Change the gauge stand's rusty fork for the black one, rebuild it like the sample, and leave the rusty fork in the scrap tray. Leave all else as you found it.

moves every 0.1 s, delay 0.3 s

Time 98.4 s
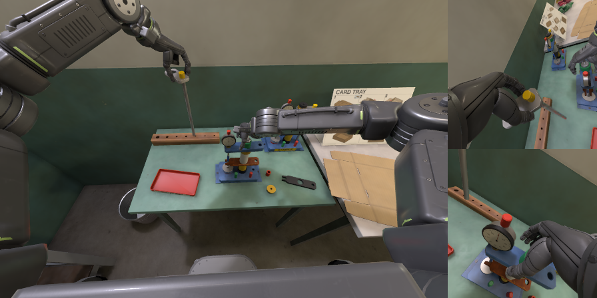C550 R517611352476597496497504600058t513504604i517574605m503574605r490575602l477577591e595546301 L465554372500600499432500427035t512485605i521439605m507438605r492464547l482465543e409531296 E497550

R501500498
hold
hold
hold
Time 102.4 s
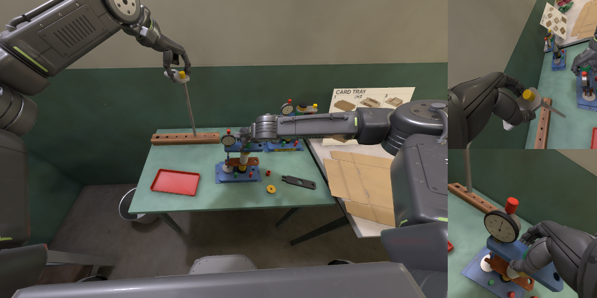C550 R517617352476597495495504600035t514515604i518562605m503562605r489562602l476561592e595549301 L465554372500600499432500427035t514485604i521438605m505438605r492464547l482465543e409531296 E497550

hold
R500497499t500532489r501495499
R500493499500501501500
R500488499
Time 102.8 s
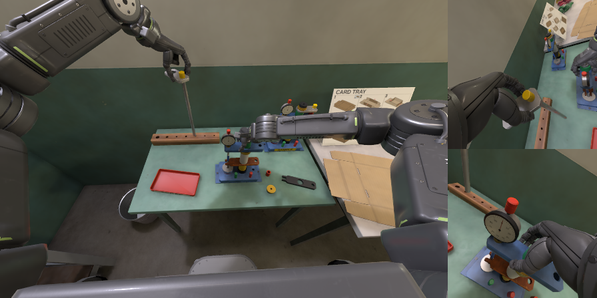C550 R517617352476597495495504600035t514515604i518562605m503562605r489562602l476561592e595549301 L465554372500600499432500427035t512485604i521438605m505438605r492464547l482465543e409531296 E497550

R500482498501501501500 Lt505463485m499520492
R500474498e502487498
R500467498e502481497
R500462498e501479497
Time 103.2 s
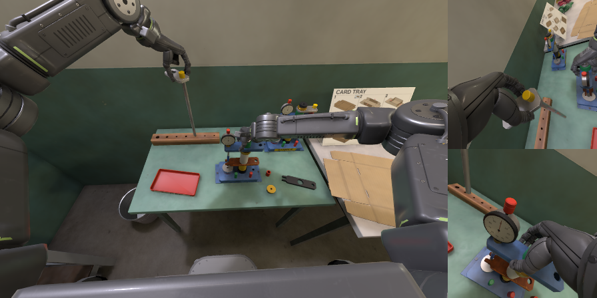C551 R517615352475597495496504600035t514515605i518562605m503562605r490562602l476561592e595548300 L465554372500600499432500427035t512485604i521438605m505438605r492464547l482465543e409531296 E497550

R500461498e502481496
R500464498e502483496
R500469498e501487497
R501478498e500490498
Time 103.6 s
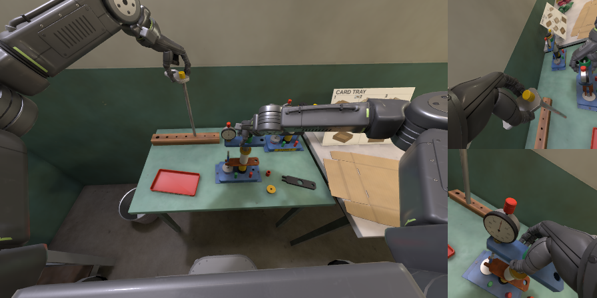C551 R517605352475597496496503600035t514515605i518562605m503562605r490562602l477561592e597542299 L465554372500600499432500427035t512485604i521438605m505438605r492464547l482465543e409531296 E497550

R500485499e500494499
R500491499t499533489m501490498l501498500e499496500
R500494499e498498501
Re498499501
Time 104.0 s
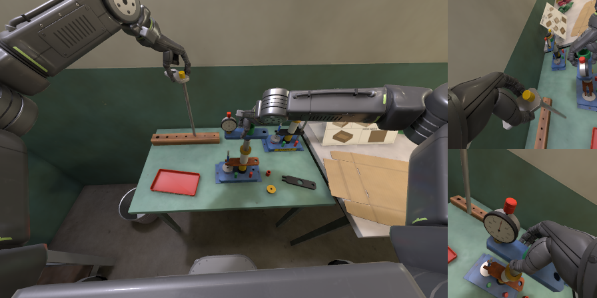C551 R517595352475597496496503600035t514515605i518562605m503562605r490562602l477561592e597538298 L465554372500600499432500427035t512485604i521438605m505438605r492464547l482465543e409531296 E497550

hold
hold
Lt505462485i497520494
hold
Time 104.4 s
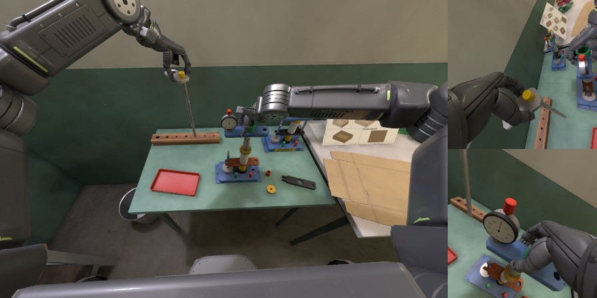C551 R517594352475597496496503600035t513515605i518562605m503562606r490562602l477561592e597537298 L465554372500600499432500427035t512485604i521438605m505438605r492464547l482465543e409531296 E497550

hold
hold
hold
hold
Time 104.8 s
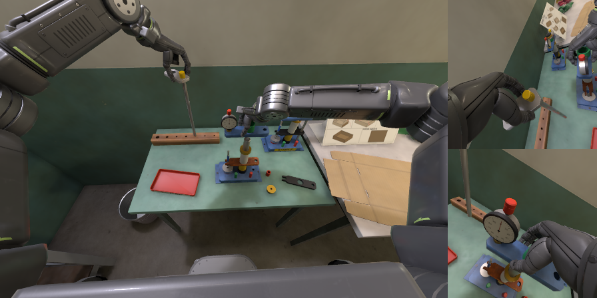C551 R517594352475597496496503600035t513515605i518562605m503562606r490562602l477561592e597537298 L465554372500600499432500427035t514485604i519438605m505438605r492464547l482465543e409531296 E497550

hold
hold
hold
hold
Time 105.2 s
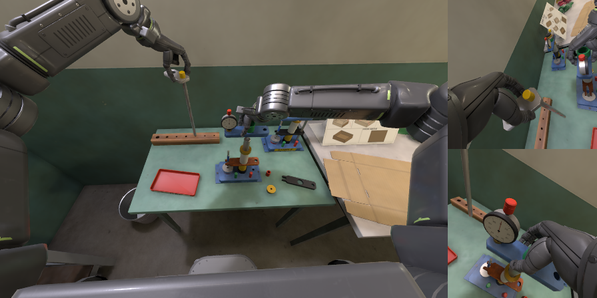C551 R517594352475597496496503600035t513515605i518562605m503562606r490562602l477561592e597537298 L465554372500600499432500427035t514485604i519438605m505438605r492464547l482465543e409531296 E497550

hold
R500497495
R500497492
R500497486500500501500 Lt502462485
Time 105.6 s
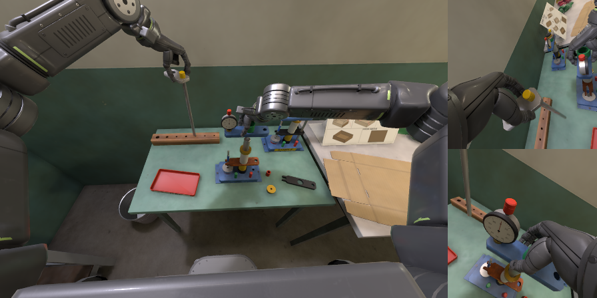C551 R517594352475597496496503600035t513515605i518562605m503562606r490562602l477561592e597537298 L465554372500600499432500427035t514485604i519438605m505438605r492464547l482465543e409531296 E497550

R500497480
R499497472
R498497465500499501500
R498499458e508499493
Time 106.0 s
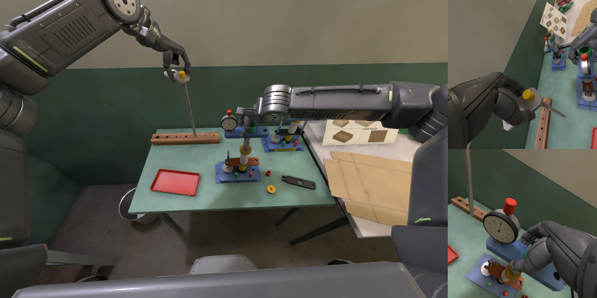C551 R517594350475597496496503600035t513515605i518562605m503562606r490562602l477561592e598538297 L465554372500600499432500427035t513485604i519438605m505438605r492464547l482465543e409531296 E497550

R498503455499498501500e508499493
R498511454
R498519458499498501500
R498529466
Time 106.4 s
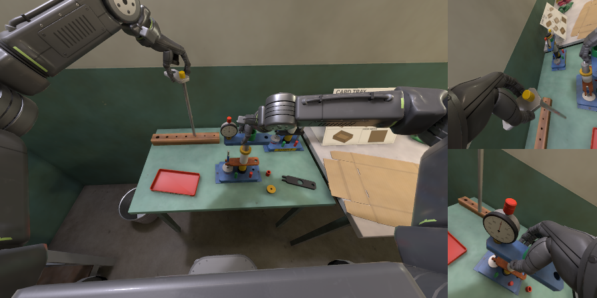C551 R516594338474596496496503600035t513515605i518562605m503562606r490562602l477561592e601537294 L465554372500600499432500427035t513485604i519438605m505438605r492464547l482465543e409531296 E497550

R499537475
R499543484e496525507
R500545491e494527507 Le503499502
R500546495e493526508
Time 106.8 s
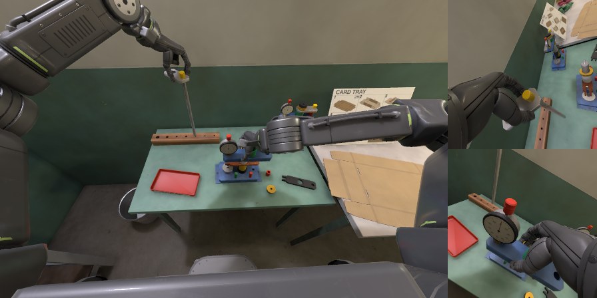C550 R515602326473596495494503600035t513514605i518562605m503562606r490562602l477561592e602543295 L465554372500600499432500427035t513485604i519438605m505438605r492464547l482465543e409531296 E497550

R500546497
R500546498
R500546498
R501546499e492530502
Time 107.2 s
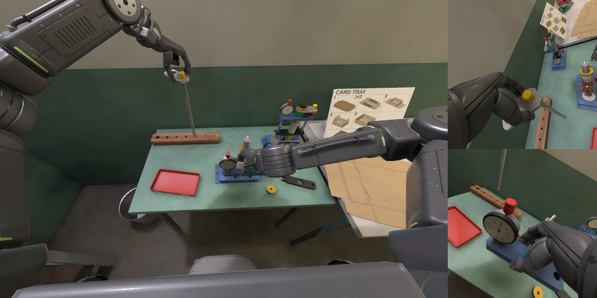C550 R515618323473596495494504600035t513514605i518562605m503562606r490562602l477561592e601552297 L465554372500600499432500427035t513485604i519438605m505438605r492464547l482465543e409531296 E497550

R501546499e491527502
R501546499e490528501
R501546498e490528500
R501545498e490528499
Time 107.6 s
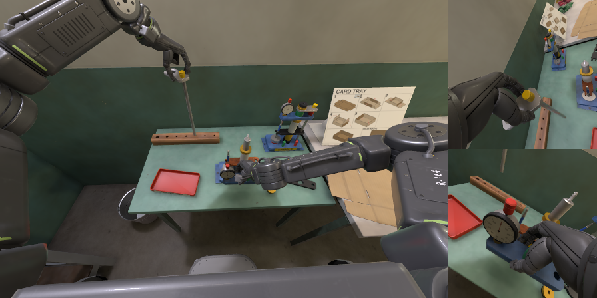C550 R515634323473596494494504600035t513515605i518562605m503562606r490562602l477561592e598562298 L465554372500600499432500427035t513485604i519438605m505438605r492464547l482465543e409531296 E497550

R500541499e489526499
R500536499e490522499
R500529499
R501522499
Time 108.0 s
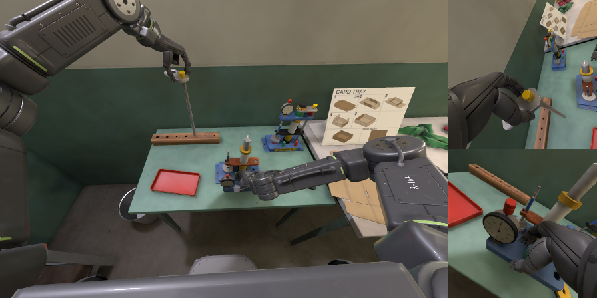C550 R515651323473596494493504600035t513514605i518562605m503562606r490562602l477561592e595572298 L465554372500600499432500427035t513485604i519438605m505438605r492464547l482465543e409531296 E497550

R501517499
R501513499
R501511499
R500508499
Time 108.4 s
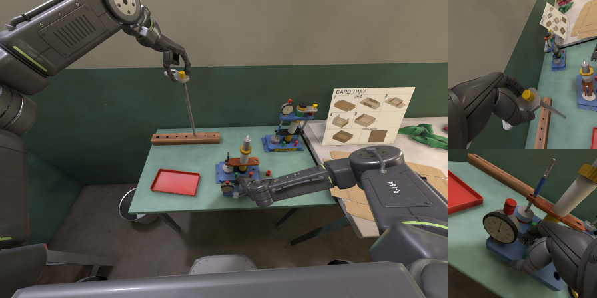C550 R515661323473596495493504600035t513514605i518562605m503562606r490562602l477561592e592578297 L465554372500600499432500427035t513485604i519438605m505438605r492464547l482465543e409531296 E497550

R500506499i499482496m501490497l501499499
R500503499
R500501499
hold
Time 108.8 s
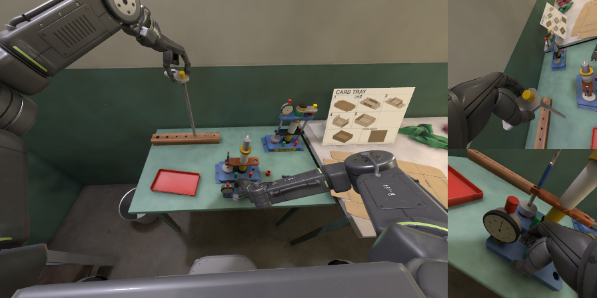C550 R515666323473596495494504600035t513514605i518562605m503562606r490562602l477561592e592581296 L465554372500600499432500427035t513485604i519438605m505438605r492464547l482465543e409531296 E497550

hold
hold
R500500499t499517496i499491498m500495498r500497499l500499500 Lt502463486
Rt501500500i500499500m500499500r500499500l500499500
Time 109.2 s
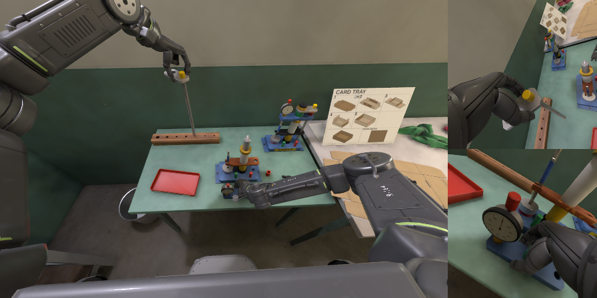C550 R515667323473596495494504600035t513514605i517562606m504562606r490562602l477562591e591582296 L465554372500600499432500427035t513485604i519438605m505438605r492464547l482465543e409531296 E497550

Rt500499500i500501500m500501500r500501500l500501500
Rt500499500i500502500m500502500r500502500l500502500
Rt500499500i500502500m500503500r500503500l500503500
Rt500499500i500503500m500503500r500503500l500504500
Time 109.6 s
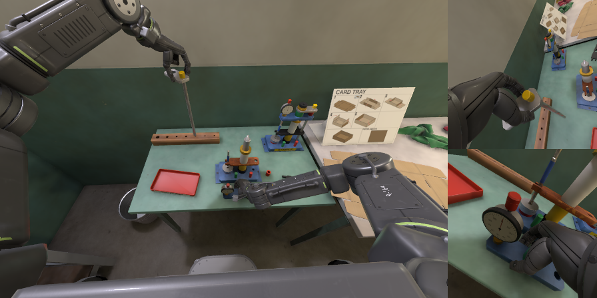C550 R515667323473596495494504600038t513512605i517563606m504563605r490562602l477562591e591582296 L465554372500600499432500427035t512485604i519438605m505438605r492464547l482465543e409531296 E497550

Rt500493500i500507500m500508500r500508500l500509500
Rt500491500i500510500m500510500r500511500l500512500
Rt500494500m500507500r500508500
Rl500503500
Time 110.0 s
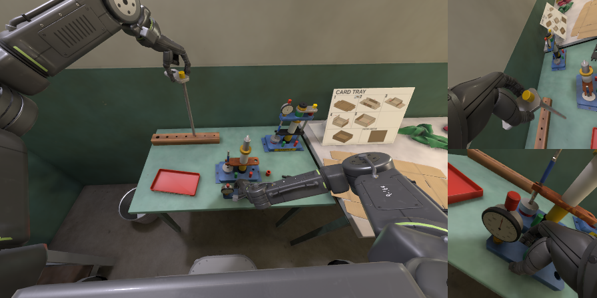C550 R515667323473596495494504600043t513511605i517566606m504566605r490566602l477566591e591582296 L465554372500600499432500427035t512485604i519438605m505438605r492464547l482465543e409531296 E497550

hold
hold
R501497498t500501500
R501493498
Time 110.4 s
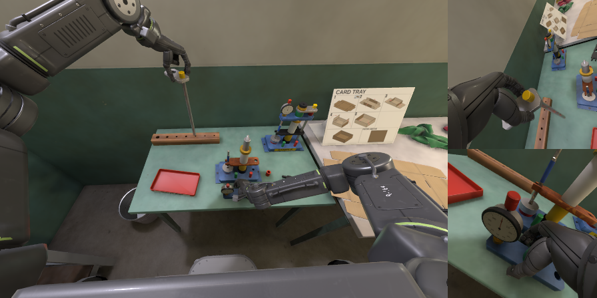C550 R515667323473596495494504600059t513503605i517575606m504574605r490575602l477576591e591582296 L465554372500600499432500427035t512485604i519438605m505438605r492464547l482465543e409531296 E497550

R501485499l500501500e503489503
R502475499e506483504 Lt504462486
R506464500e512475503
R513455499e520469498
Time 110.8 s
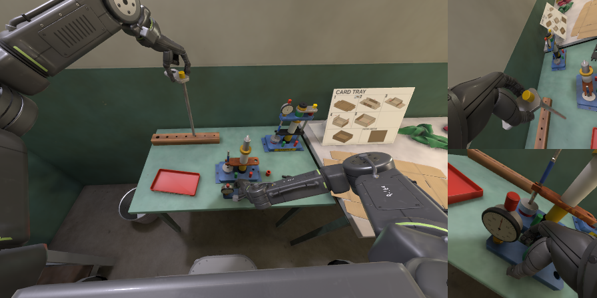C550 R516666323473596495494504600058t513504605i517575606m504574605r490575602l477576591e592581296 L465554372500600499432500427035t512485604i519438605m505438605r492464547l482465543e409531296 E497550

R521450499e528463492
R530451499e534461484
R534456499
R532463500
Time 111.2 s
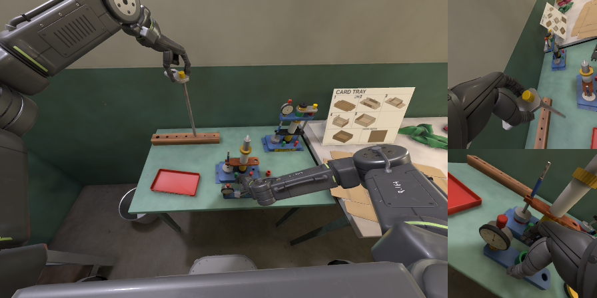C550 R518653323473596495494504600058t513504605i517575606m504574605r490575602l477576591e598571296 L465554372500600499432500427035t512486604i519438605m505438605r492464547l482465543e409531296 E497550

R525472500
R516482500
R510489500
hold
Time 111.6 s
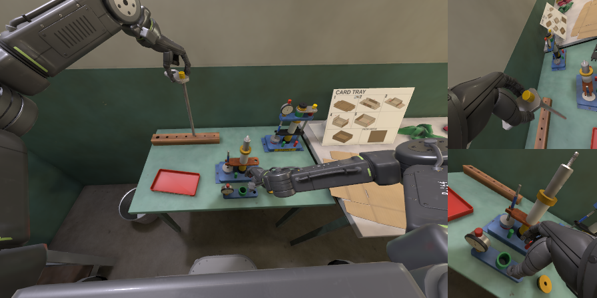C550 R529639323473596495494503600058t513504605i517575606m504575605r490575602l477576591e609561288 L465554372500600499432500427035t512486604i519438605m505438605r492464547l482465543e409531297 E497550

R502497499 Lt505462485m499520491
hold
hold
hold
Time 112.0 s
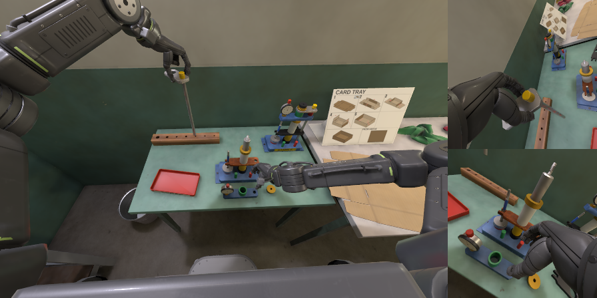C550 R532636323473596495494504600058t513504605i517575606m504575605r490575602l477576591e611558286 L465554372500600499432500427035t512486604i519438605m505438605r492464547l482465543e409531296 E497550

hold
hold
Rt500498500i501503500m500502500r500497500
Rt500493500i501508500m500506500r500481495l501491502
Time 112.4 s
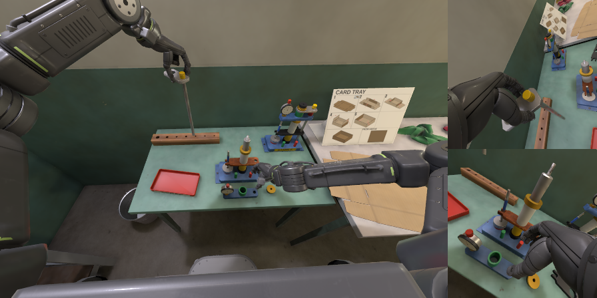C550 R532636323473596495494504600058t513504605i517575606m504575605r490575602l477576591e611558286 L465554372500600499432500427035t513486604i519438605m504439605r492464547l482465543e409531296 E497550

Rt500488499i502509500m501511500r501466480l504470496
Rt500488499i502510499m501512500r502465462l506457476
Ri501507499m501509500r502480461l503470460
Rr501493478l501489466
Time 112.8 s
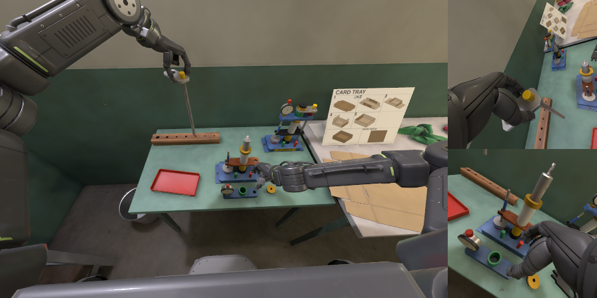C550 R532636323473596495494504600068t513499605i518581606m504579606r490562599l477569593e611558286 L465554372500600499432500427035t513486604i519438605m504439605r492464547l482465543e409531296 E497550

Ri500501500l500501485
Rr500500498l500501494
Rr500500498l500501497 Lt502462485m501519492
hold
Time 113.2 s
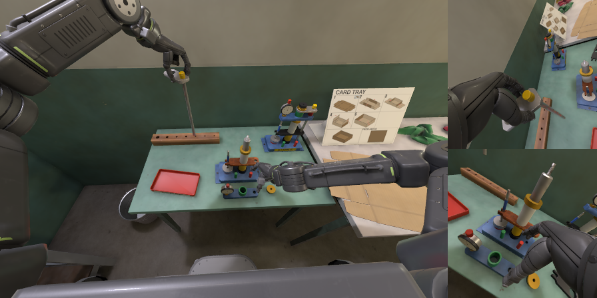C550 R532636323473596495494504600081t513490603i519588605m505589606r492533559l482532555e611558286 L465554372500600499432500427035t513486604i519438605m504439605r492464547l482465543e409531296 E497550

Rr500500498
R501498500t500509501i500493501m500495499
R502496503m500489499
R505491508501500500500t500508501i500494501m500490500
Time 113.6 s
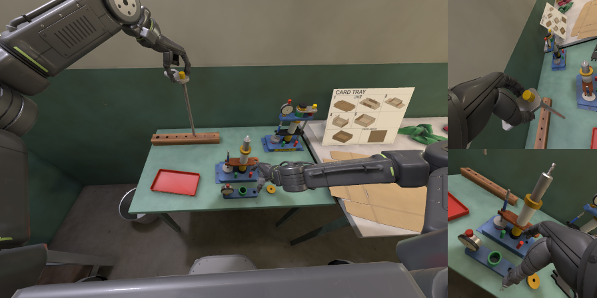C550 R532636323473596495494504600081t513490603i520589604m505590606r492533557l482533551e611558286 L465554372500600499432500427035t512486604i519439605m506438605r492464547l482465543e409531296 E497550

R509485515t500504500i500495500
R513479523502501501500t500504500i500498500m500499500l500500499
R517472532503501501500t500514501i500494501m500494500r500501498l501500498e506479495
R519467539503502501500t500501500i501500500m500499500r500501500l501500500 Lt505462485
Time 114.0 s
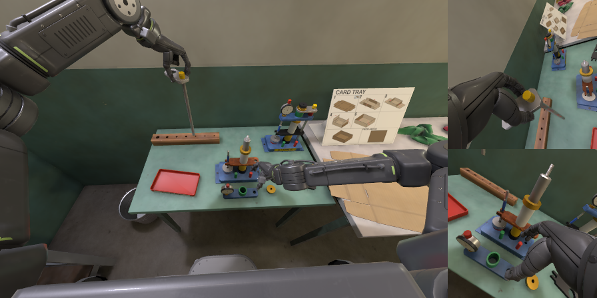C550 R533634325473596495494503600069t513499604i520582606m505579605r492533556l482533551e612557285 L465554372500600499432500427035t511486604i519439605m506438605r492464547l482465543e409531296 E497550

R517464543503502501500t500497500i500499500
R507466542503502501500r500500501
R490473537
R476482529e475489528
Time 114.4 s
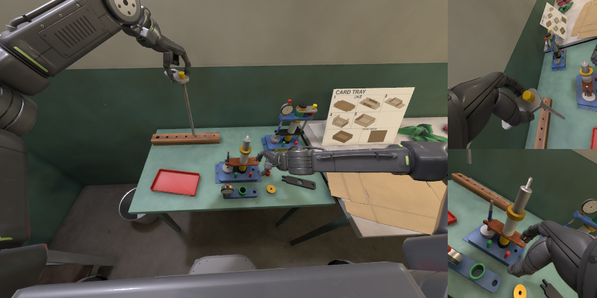C550 R539625337472596498495501600059t513506605i520578606m505576605r492534555l482533550e614550283 L465554372500600499432500427035t512486604i519439605m506438605r492464547l482465543e409531297 E497550

R467491521e471493531
R468496513e473497527
R475498507e482500518
R485498503e487501512
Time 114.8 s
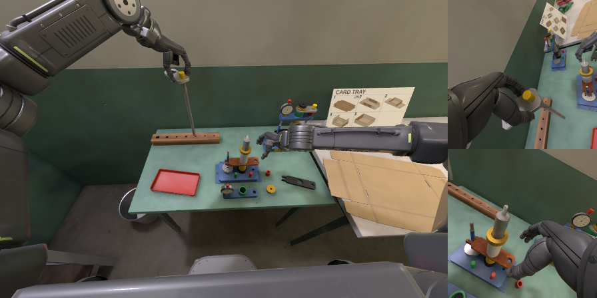C550 R536616349471596500496499600064t513501605i520578606m505577605r492534556l483533550e608545290 L465554372500600499432500427035t512486604i519439605m506438605r492464547l482465543e409531296 E497550

R493499500e492501507
R497499499e497500503
Re498502502
hold
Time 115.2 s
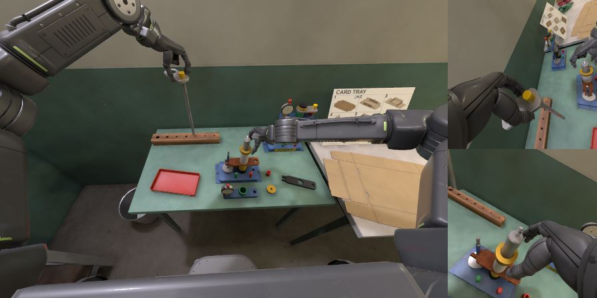C550 R528616352471596500496499600064t513501605i520578606m505577605r492534556l483533550e603545294 L465554372500600499432500427035t512486604i519439605m506438605r492464547l482465543e409531296 E497550

hold
Lt506462485
hold
hold
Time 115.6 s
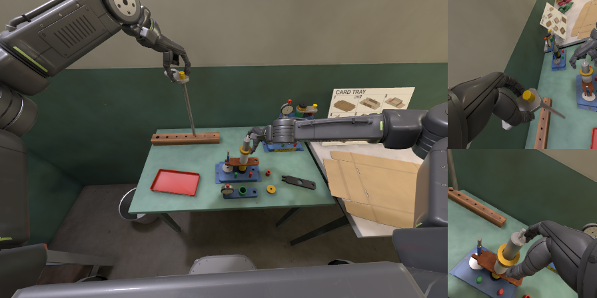C550 R528616353471596500496499600064t513501605i520578606m505577605r492534556l483533550e603545295 L465554372500600499432500427035t512486604i519439605m506438605r492464547l482465543e409531296 E497550

hold
hold
hold
Lt502461485
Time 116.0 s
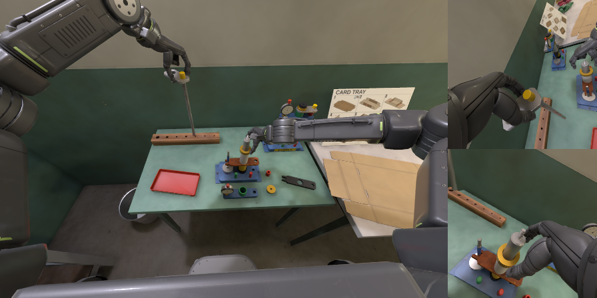C550 R528616353471596500496499600064t513501605i520578606m505577605r492534556l483533550e603545295 L465554372500600499432500427035t514486604i519439605m506439605r492464547l482465543e409531296 E497550

hold
hold
hold
hold
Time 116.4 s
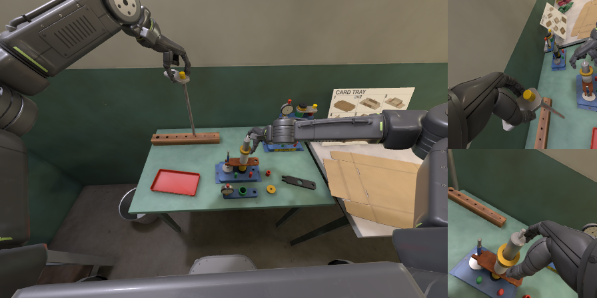C550 R528616353471596500496499600064t513501605i520578606m505577605r492534556l483533550e603545295 L465554372500600499432500427035t514486604i519439605m506439605r492464547l482465543e409531296 E497550

R499502499t500501500m500498500
R497506499t500504500i500497500m500495500
R494511498501500501500
R491514498t500503500i500497500m500495500
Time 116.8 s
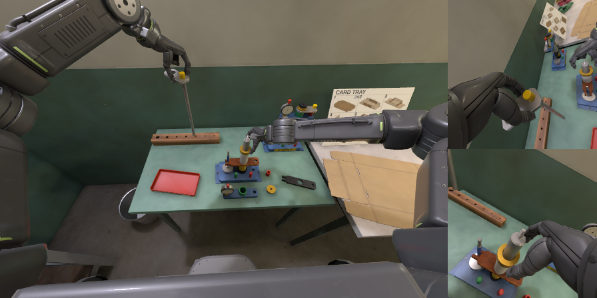C550 R528616353471596500496498600064t513501605i520578606m505577605r492534556l483533550e603546295 L465554372500600499432500427035t513486604i519439605m506439605r492464547l482465543e409531296 E497550

R491513498t500503500i500497500m500495500e492508507
R493511498t500503500m500495500e492504507
Rt500503500i500497500m500495500e494501505
Rt500503500i500497500m500495500
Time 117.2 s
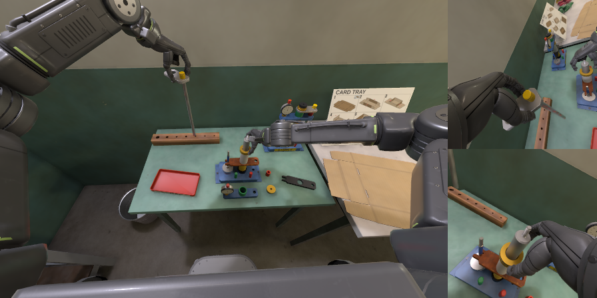C550 R525620353470595501496498600055t513505605i519574606m505571605r492534556l483533550e601549297 L465554372500600499432500427035t513486604i519439605m506439605r492464547l482465543e409531296 E497550

Rt500504500i500497500m500495500
Ri500497500m500495500
Rt500499500i500496500m501500500
Ri500496500
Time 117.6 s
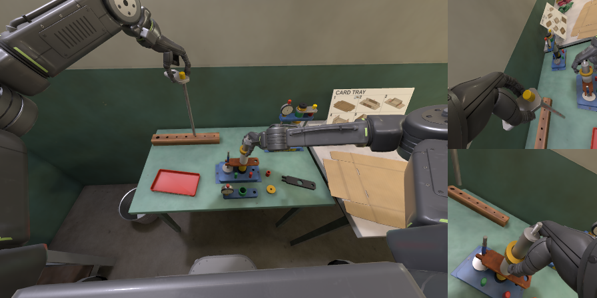C550 R524623353470595501496498600047t513508605i519571606m505565605r492534556l483533550e600549298 L465555372500600499432500427035t513486604i519439605m506439605r492464547l482465543e409531296 E497550

Ri500495500
Ri500495500
Ri500499500m500499500
Rt500509499i500496499m499495499r500500499l500500499
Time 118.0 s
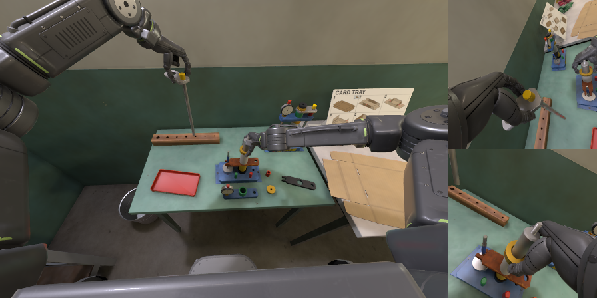C550 R524623353470595501496498600046t513507605i519566606m506565606r492534556l483533550e600549297 L465555372500600499432500427035t513486604i519439605m506439605r492464547l482465543e408531296 E497550

Rt501518498i500492498m499492498r500500497l500500498
Rt501522497i499489498m500490497
Rl501500498
Rt501522496i499487498m500488497r500500498l501500498
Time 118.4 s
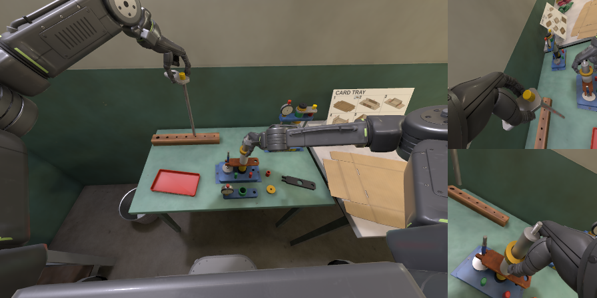C550 R524623352470595501496498600043t513508605i520564606m505564605r492534555l482533550e600549297 L465555372500600499432500427035t513486604i519439605m506439605r492464547l482465543e409531296 E497550

Rr500500498
Rr500500498l500500498
hold
Rt502523496r500500498l500500498
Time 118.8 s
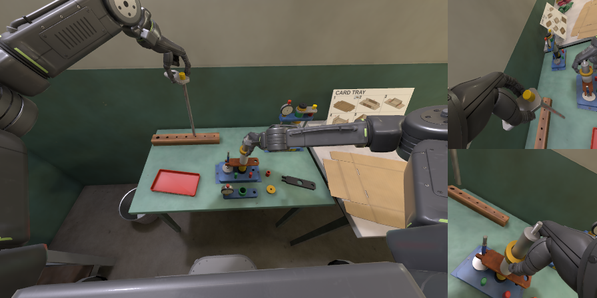C550 R524623352470595501496498600041t513510605i520563606m505563605r492534552l483533547e600549297 L465555372500600499432500427035t513486604i519439605m506439605r492464547l482465543e408531296 E497550

Lt502462486i499519495m498519493
hold
R500497498t503523496m500489497r500501498l500501499
R500494499
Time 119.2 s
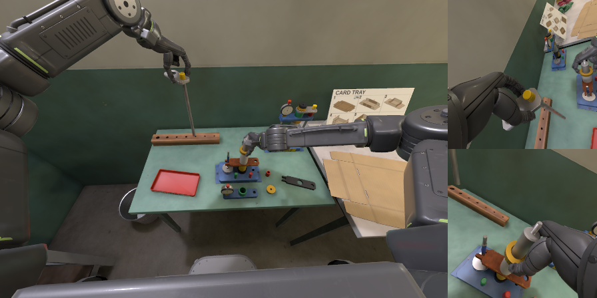C550 R524623352470595501496498600041t512509604i520563606m505563605r492534550l482533545e600549297 L465555372500600499432500427035t513486604i519439605m506439605r492464547l482465543e408531296 E497550

R500486499
R499478499
R500467498r499501499l500501499
R500458498
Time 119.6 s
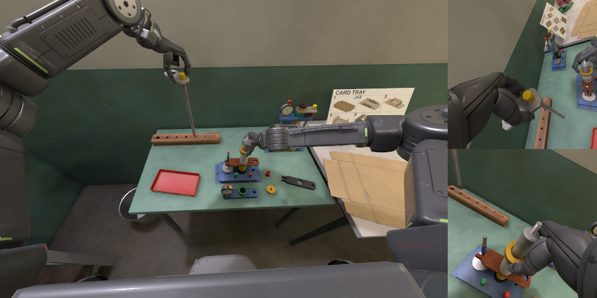C551 R524622352470595501496498600041t513509604i520563606m506563605r492535548l482534544e600549297 L465555372500600499432500427035t512486604i520438605m504438605r492464547l482465543e408531296 E497550

R500450498
R500447498e501469492
R507449499e505472488
R518455502
